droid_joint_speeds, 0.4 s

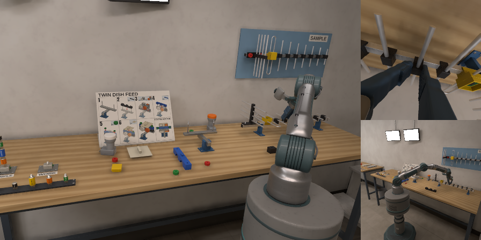R joints 69 57 51 28 54 -57, 410 -729 103, 47 -17 -86, 41 91 4, 20. Torso joints 164. Base. Camera -312 943 631, 67 -67 -33, -69 -72 5

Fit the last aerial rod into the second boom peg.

[0.00, 0.03, 0.01, 0.01, -0.03, -0.02, 0.88, 0.000, 0.000, 0.000, 0.000]
